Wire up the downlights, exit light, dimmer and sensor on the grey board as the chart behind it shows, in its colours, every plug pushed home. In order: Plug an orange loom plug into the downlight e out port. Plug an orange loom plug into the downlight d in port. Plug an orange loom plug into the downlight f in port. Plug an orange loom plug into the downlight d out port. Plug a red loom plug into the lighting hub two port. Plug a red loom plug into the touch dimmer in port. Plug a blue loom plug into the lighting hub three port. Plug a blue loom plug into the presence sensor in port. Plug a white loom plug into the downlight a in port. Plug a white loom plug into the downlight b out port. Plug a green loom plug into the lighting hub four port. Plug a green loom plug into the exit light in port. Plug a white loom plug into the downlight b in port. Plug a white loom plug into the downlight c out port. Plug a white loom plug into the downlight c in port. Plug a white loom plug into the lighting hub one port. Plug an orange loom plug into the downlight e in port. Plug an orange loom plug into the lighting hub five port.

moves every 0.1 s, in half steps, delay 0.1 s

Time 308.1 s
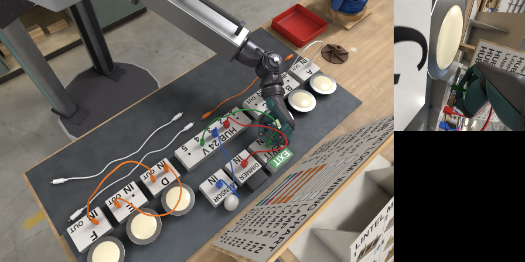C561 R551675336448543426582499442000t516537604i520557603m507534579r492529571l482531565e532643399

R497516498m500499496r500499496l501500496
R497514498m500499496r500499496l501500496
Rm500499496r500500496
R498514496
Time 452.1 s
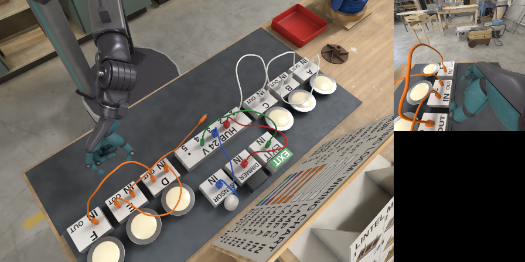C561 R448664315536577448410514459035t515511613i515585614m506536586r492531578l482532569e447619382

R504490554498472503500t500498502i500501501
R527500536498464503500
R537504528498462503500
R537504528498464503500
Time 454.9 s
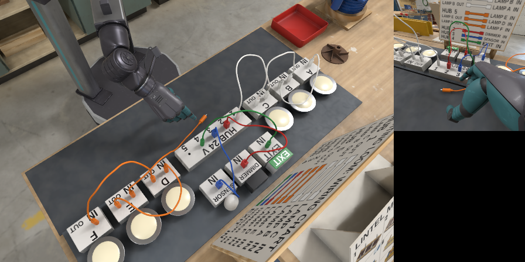C561 R493671366542585533561500421043t515505621i515590621m506537587r492531578l482532570e446625393

R512514507
hold
R503502499
hold
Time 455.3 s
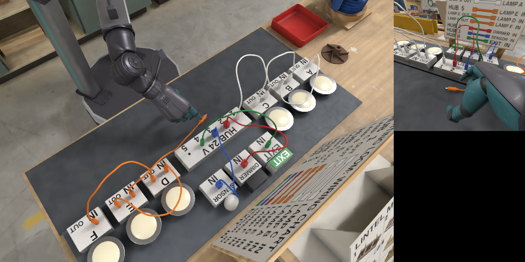C561 R496675368541585534564500423043t515505621i515590621m506537587r492531578l482532570e449628393

hold
R508508503
R515518507
R520524510
R518526509
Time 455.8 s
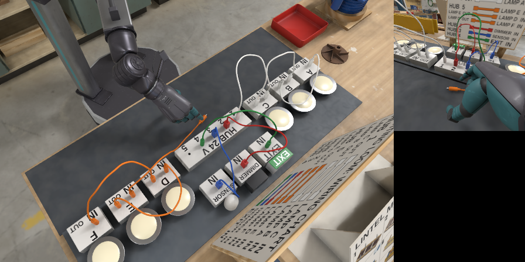C561 R497676369541585534564500423043t515505621i515590621m506537587r492531578l482532570e450629394

R516528508
R513528506
R506528506
R497528508
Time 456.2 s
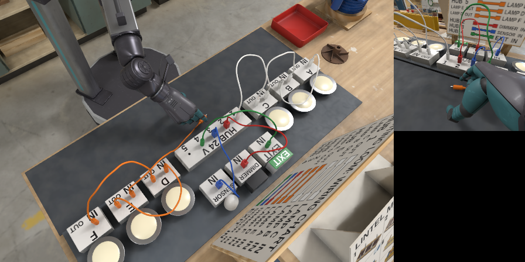C561 R501683371541585534564500423043t515505621i515590621m506537587r492531578l482532570e453634395

R491518515
R485508521
R481502523
R481500523
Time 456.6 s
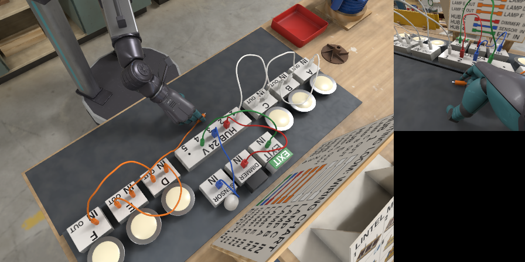C561 R499686374541585534564500423043t515505621i515590621m506537587r492531578l482532570e451637398

R485492517
R492482509
R499476502
R504478498
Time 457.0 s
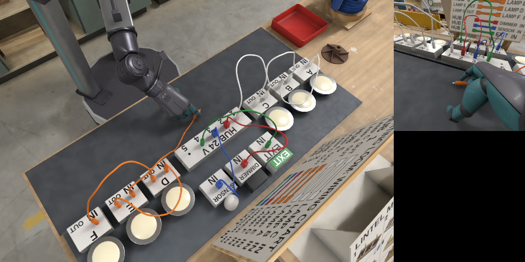C561 R495685377541585534564500423043t515505621i515590621m506537587r492531578l482532570e448636402

R504486498
hold
hold
hold
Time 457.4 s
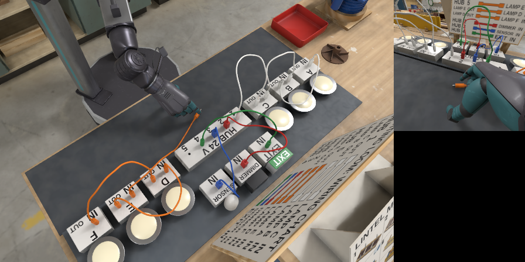C561 R495681377541585534564500423043t515505621i515590621m506537587r492531578l482532570e448633402

R505500491500494500500t500503496i500497495
R507500485500486500500t500507490i500493490
R509502477500478500500t500510487i501491485
R510502473500474500500t501510489i502490488
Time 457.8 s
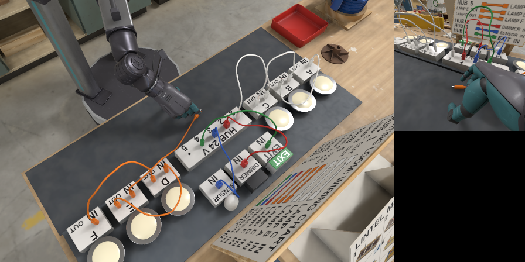C561 R496681375538585537569500428035t515511614i515584615m506537587r492531578l482532570e448633399

R512502470501470503500t501510493i502490493
R512500470501470503500t502510496i502490498
R511500474500472500500t501510498i501494499
R509502477500476500500t501504499i501495500
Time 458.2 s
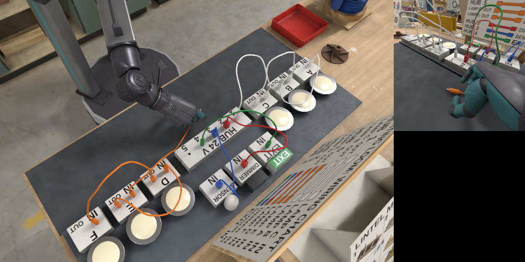C561 R498682369529585544583501444016t517523604i517572605m507537587r492531578l482532570e451634385

R508502484500484500500t500502500i500496500
R507500488500488500500
Rt500502500
R501500498500498500500t500501499i500496498m500499499l501500500
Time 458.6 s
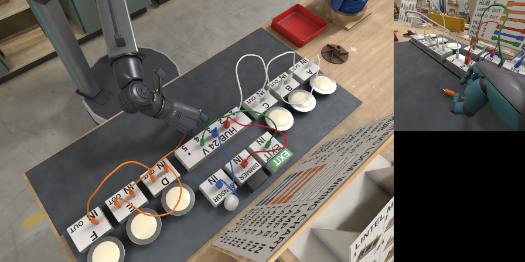C561 R499682366523585547589501454010t517527604i518567605m507537587r492531578l482532570e454634376

Rt500499500i500499500m499500500l500500501
Rt501500500i500501500m500500501
R503500499
Rt500501500i500501500
R502502501
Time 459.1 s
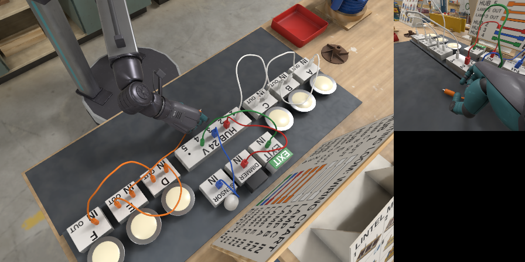C561 R499682366523585547589501455009t518528604i518567605m506536587r492531578l482532571e454634375

R505510508500502500500
R508520514500504500500
R510528518500506500500
R510532518500506500500
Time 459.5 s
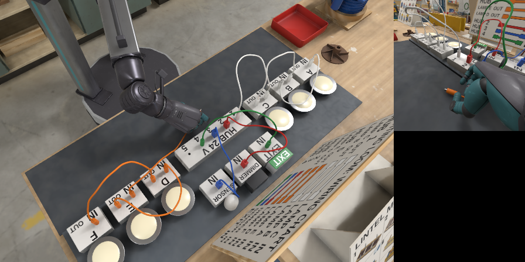C561 R500685368524585547588501453008t518529604i518567605m507536587r492531578l482532571e455636377

R508528514
R503524507
R502516501
R503508499
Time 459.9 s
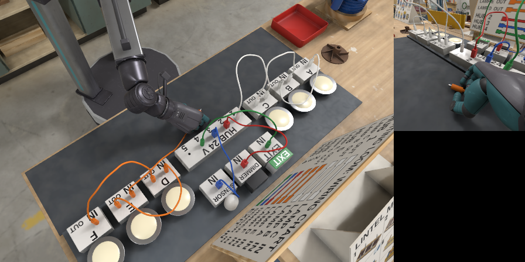C561 R501690371525585546587501451008t518529604i518567605m507536587r492531578l482532571e455641381

hold
hold
hold
Rt500502500i500498500
Rt500505500i500496500
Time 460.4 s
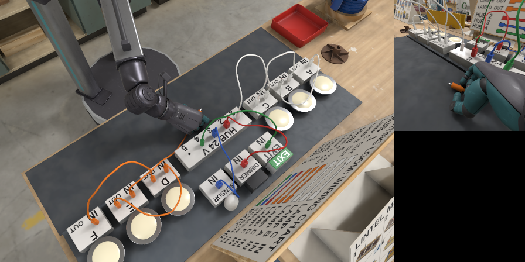C561 R501691371526585546587500451008t518529604i518567605m507536587r492531578l482532571e455642381

R500502500i500496500
Ri501496500
Rt500502500i501496499
Ri501495499
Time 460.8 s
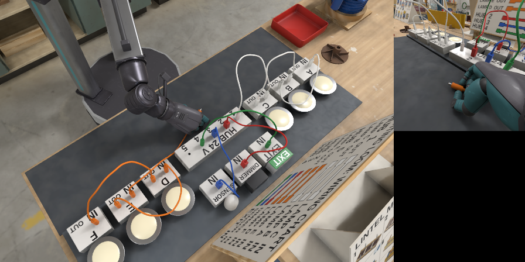C561 R501691371525585546587500451001t518533604i519562604m507536587r492531578l482532571e455642381

Rt499502500i500495499
Rt500501500i500499500
Rt500507496i501493496m500499497r500500498l501500498
Rt501514492i503487491m500498496r500499496l502499496
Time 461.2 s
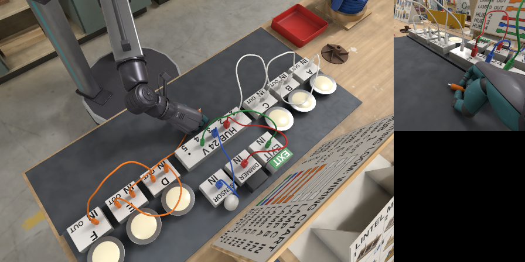C561 R501691371525585546587501451000t518534604i519559604m507536587r492531578l482532571e455642381

Rt501515492i503486491m500498496r500499496
Rt501510495i502491495m500498496r500499496l502500496
Rt501508496i502493496m500498496r500499496l502500496
Rm500498496r500499496l501499496
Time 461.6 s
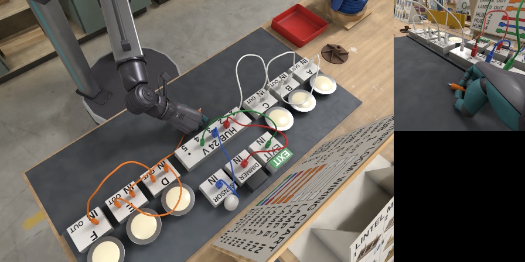C561 R501691371525585546587501451000t518536604i520557603m507534582r492530574l483531565e455642381

Rt501508495m500499496r500499496l501499496
Ri500492495m500499496r500499496l501499496
Rm500499496r500499496
Rm500499496r500499496l500500498
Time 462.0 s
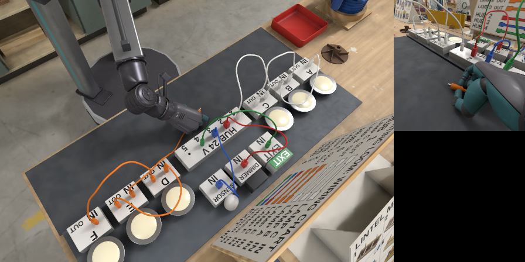C561 R501691371525585546587501451000t518536604i520558603m507532577r492529569l484530560e455642381

hold
Rm500500497r499500497l500501499
hold
hold
Rm500501498r500500497l501501499
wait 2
Rm500500499r500501498l501499504
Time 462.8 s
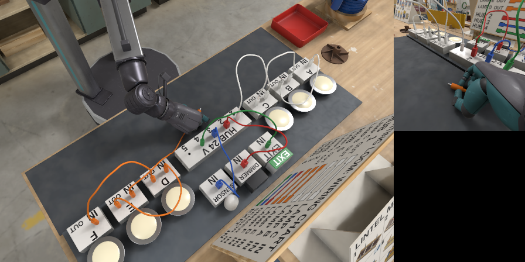C561 R501691371525585546587501451000t518536604i520558603m507532570r492529565l483530558e455642381

hold
Rl501499505
Rl501500505
hold
Rl502500504
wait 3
R502498501
R502492501
R503486499
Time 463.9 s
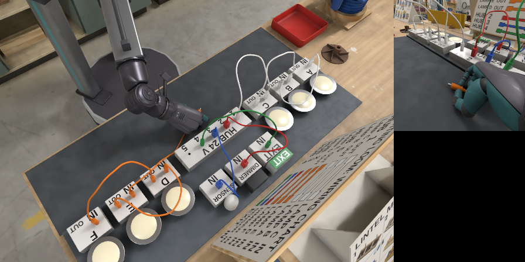C561 R501691371525585546587501451000t518536604i520558603m507532570r493529565l483529562e455642381

R503482499
R502478501496502502500
R500474500491502506500
R500462500485502512500
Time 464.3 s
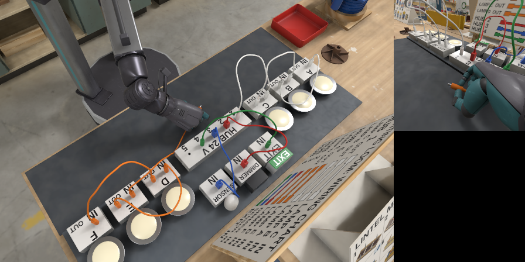C561 R501687371525586545587501451000t518536604i520558603m507532570r493529565l483529562e456638382

R499452497481504516500
R494450494476506520500
R486454489474506524500
R478466482474506524500
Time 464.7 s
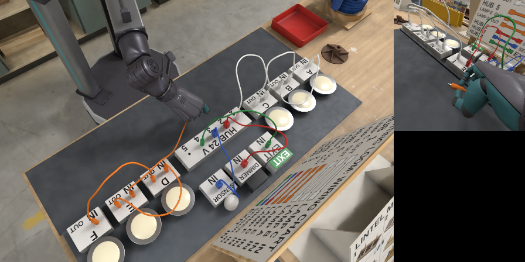C561 R499677369514594530585504447000t518536604i520558603m507532570r493529565l483529562e458626388

R473476476471506524500
R469480474471506524500
R469482474471506524500
R469484474471506524500
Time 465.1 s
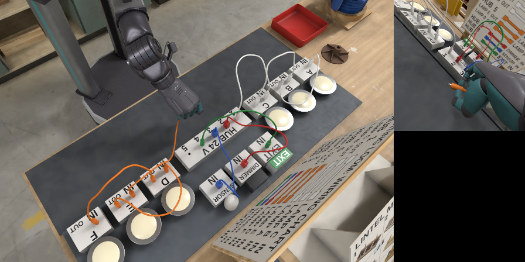C561 R493672364500599512582507443000t518536604i520558603m507532570r493529565l483529562e460616394

R469484474471506524500
R472484473473506525500
R475486473472506527500
R487488471470506526500
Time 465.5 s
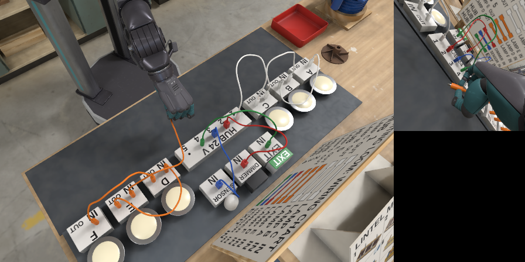C561 R485668357480597489577509437000t518536604i520558603m507532570r493529565l483529562e461612399

R501488468471506524500
R513492463471506524500
R521494462470506526500
R526494462470506526500
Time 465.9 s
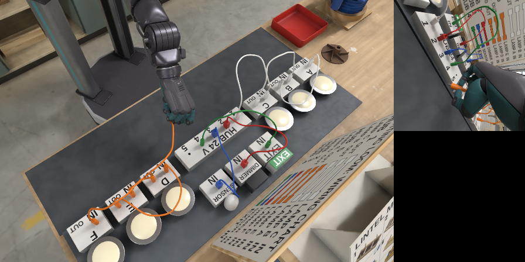C561 R484665349462588471572508431000t518536604i520558603m507532570r493529565l483529562e468613402

R526496462471506524500
R524496461471506524500
R524498461473506525500
R526504462473506525500
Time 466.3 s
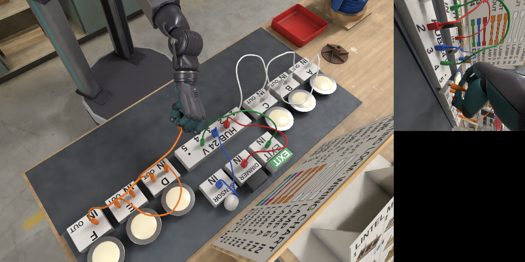C561 R488663340446572456568506427000t518536604i520558603m507532570r493529565l483529562e480617402

R523512463472504523500
R522524469476504520500
R516534474481504516500
R513534482486502510500
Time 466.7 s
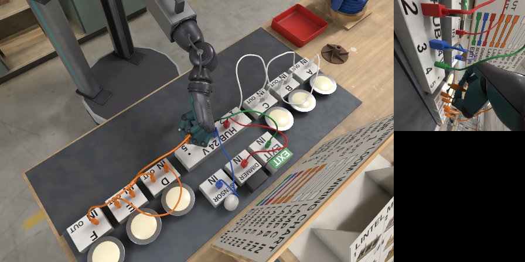C561 R492665332434553447564503423000t518536604i520558603m507532570r493529565l483529562e491627399

R506528490493500507500
R502516497
R501506498
hold
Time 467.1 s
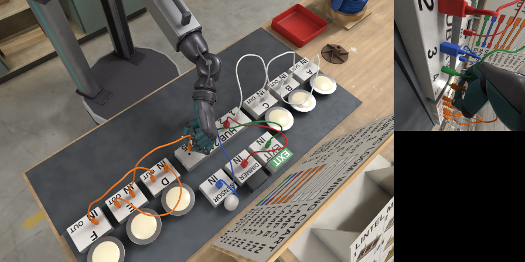C561 R493670330432548444564502423000t518536604i520558603m507532570r493529565l483529562e495635398

hold
hold
R500508500497502501500
R500512500494502501500
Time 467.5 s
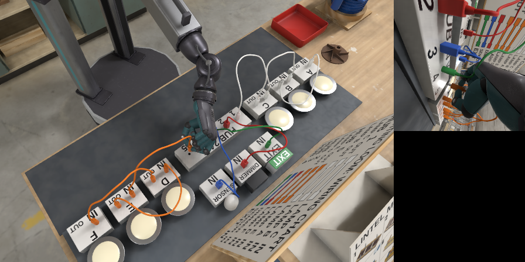C561 R493670330432548445564502423000t518536604i520558603m507532570r493529565l483529562e495635398

R500512500
R500510500
R500508500499500502500
R501506498
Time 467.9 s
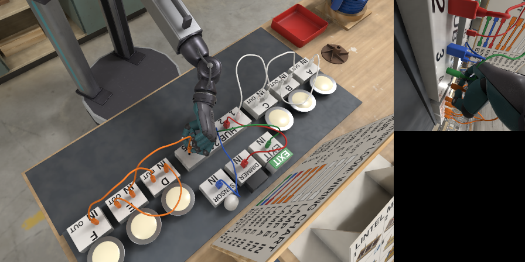C561 R493672330431546444563500422000t518536604i520558603m507532570r493529564l483529562e495638398

R501506498
R500508500
R500508500
R500508500
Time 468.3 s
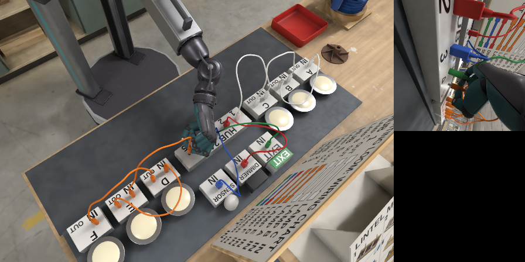C561 R493673330431545444563500422000t518536604i520558603m507532570r493529564l483529562e495639398

hold
R501508498
hold
hold
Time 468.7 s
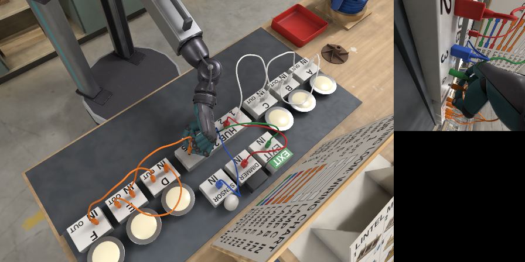C561 R493674330431546444563500422000t517536604i520558603m507532570r493529564l483529562e495640398

hold
R498502499
R498498499
R500494500
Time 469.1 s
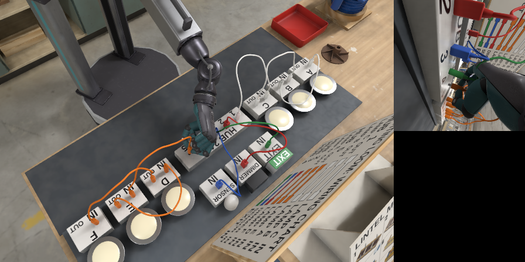C561 R493673330431546444563500423000t518536604i520558603m507532570r493529564l483529562e495639398

R501492498
R501492498
hold
hold
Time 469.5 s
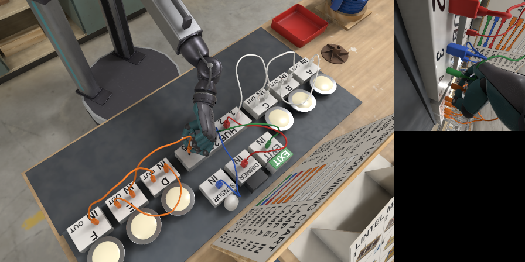C561 R493672330431546444563500422000t518536604i520558603m507532570r493529564l483529562e495638398

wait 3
R501502498498500499500
R499504497496500500500
hold
R498504499
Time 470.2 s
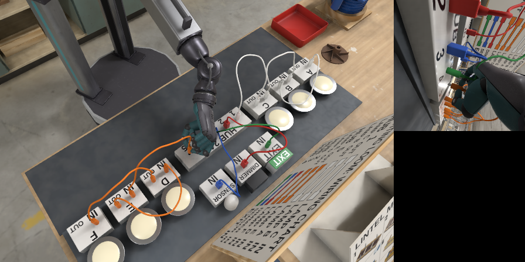C561 R493672330431545443563499423000t518536604i520558603m507532570r493529564l483529562e495639398

R500508500
R501510498
R501508498
R500506500
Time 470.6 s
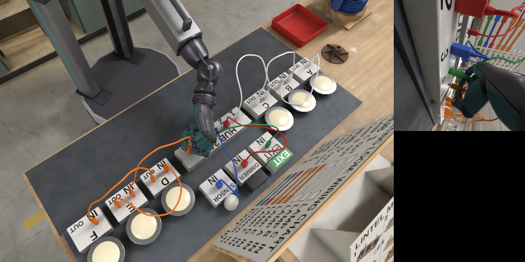C561 R493673330431544443563499423000t518536604i520558603m507532570r493529564l483529562e495640398

R500506500
hold
hold
hold
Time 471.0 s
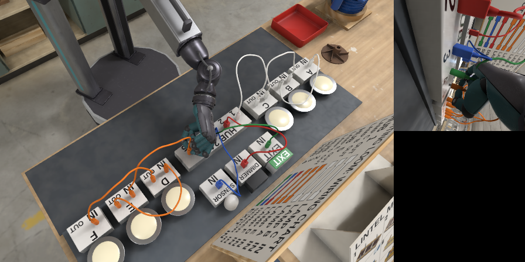C561 R493674330431545443563499423000t518536604i520558603m507532570r493529564l483529562e495641398

R501506498t501504498i500497499m500504516r499502513l499503508
R501510498t501509495i501493496m500502512r499501509l500503505
R499512497t502514492i502488493m500501505r499500503l501502500
R499512497t503518489i503484489m500499496r499499496l502500496
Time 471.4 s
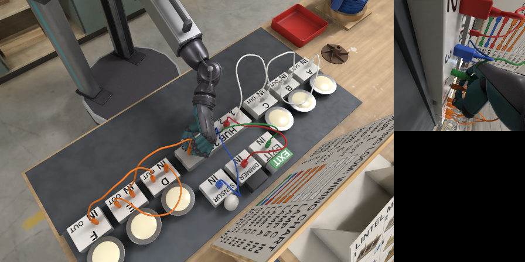C561 R493675330431545443563499423000t517537604i520558603m507534582r492530573l482531568e495641398

R499512497t504519487i504483488
R501514498t504520487i504483488m500499496r500499496l501500496
R499514497m500499496r500499496l501500496
R499512497m500499496r500499496
